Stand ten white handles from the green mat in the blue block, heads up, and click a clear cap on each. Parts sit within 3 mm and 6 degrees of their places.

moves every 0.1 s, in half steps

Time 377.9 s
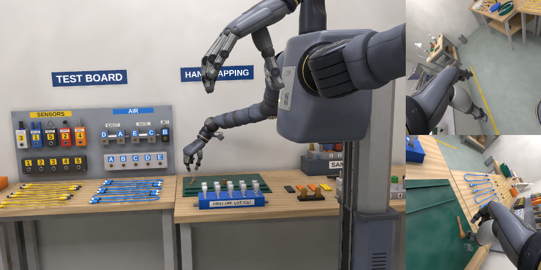C510 R485609666493598517413502450011t515528624i515566625m506543574r490540566l479539560e570538629 L516505406500600500600500504096t515512623i521394624m504394625r487393622l472396602e610481373

R500518571506534505500
R499520562506534505500
R500518550506528505500
R500516537505520504500
R499510520504510501500
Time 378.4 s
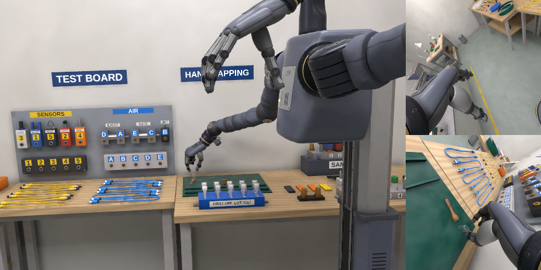C510 R486614680494597523404500473011t515528624i515566625m506543574r490540566l479539560e566541628 L516505406500600500600500504096t515512623i521394624m504394625r487393622l472396602e610481373

hold
R500500500500500500500
hold
hold
R501512498500502500500
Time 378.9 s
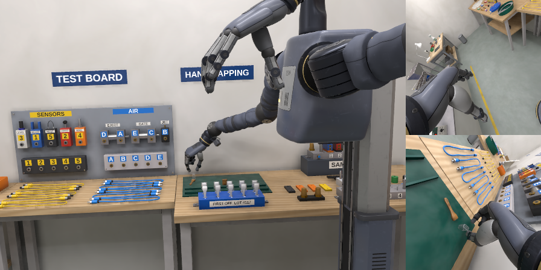C510 R485614680494597523403500474011t515528624i515566625m506543574r490540566l479539560e565541627 L516505406500600500600500504096t515512623i521394624m504394625r487393622l472396602e610481373

R501524498500504500500
R500526500
R499522502
R500518500
R501512498
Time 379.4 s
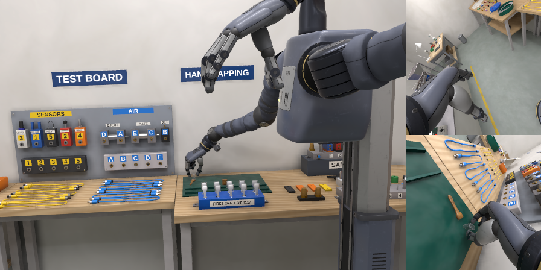C510 R486620680494597523403500475011t515528624i515566625m506543574r490540566l479539560e562545625 L516505406500600500600500504096t515512623i521394624m504394625r487393622l472396602e610481373

R500504500
hold
hold
Rt500503501i500496500
Ri500495500
Rt500504500i500495500
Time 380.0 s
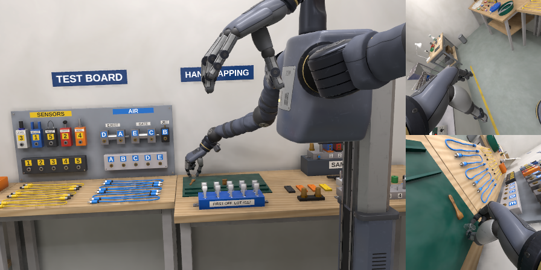C510 R486620680494597523403500475008t515530625i515563626m506543574r490540566l479539560e562545625 L516505406500600500600500504096t515512623i521394624m504394625r487393622l472396602e610481373

Rt500506500i501494500
Rt500506500i501494500
Ri501494500
Rt500502499i500497499
Rt501506497i501493497m500500498r500500498l500500498
